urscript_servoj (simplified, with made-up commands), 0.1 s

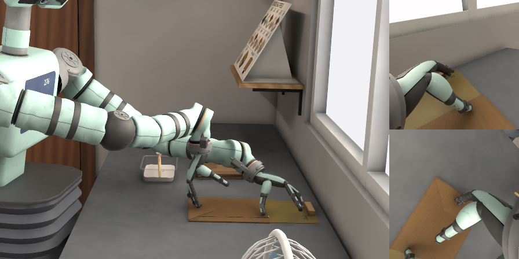R joints 85 -4 -61 46 93 -106 -79, 535 117 50, 67 -5 -74, -74 5 -67, 81, tips 13 -11 103, 18 89 104, 3 90 105. L joints 54 20 -22 53 53 -37 40, 720 114 24, 24 -56 -79, -97 -13 -20, 81, tips 14 8 103, 18 -89 104, 3 -90 105. Torso joints 226. Base. Camera 751 -1492 606, -16 96 -23, 99 17 3
right: servoj([1.4758, -0.0728, -1.0567, 0.8066, 1.6208, -1.8423, -1.3820])
right: rq_move(0)
right: set_thumb([0.013, -0.011, 0.103])
right: set_index([0.018, 0.089, 0.104])
right: set_middle([0.003, 0.090, 0.105])
left: servoj([0.9462, 0.3503, -0.3920, 0.9202, 0.9311, -0.6429, 0.6973])
left: rq_move(0)
left: set_thumb([0.014, 0.008, 0.103])
left: set_index([0.018, -0.089, 0.104])
left: set_middle([0.003, -0.090, 0.105])
set_torso([0.226])
set_base([0.000, 0.000, 0.0000])

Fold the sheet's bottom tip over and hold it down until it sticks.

right: servoj([1.4742, -0.0763, -1.0609, 0.8002, 1.6136, -1.8355, -1.3868])
right: set_thumb([0.013, -0.010, 0.103])
right: set_middle([0.003, 0.102, 0.102])
left: servoj([0.9452, 0.3471, -0.3942, 0.9127, 0.9262, -0.6270, 0.6870])
left: set_thumb([0.009, 0.005, 0.103])
left: set_middle([0.003, -0.089, 0.106])
set_base([0.000, 0.000, 0.0002])
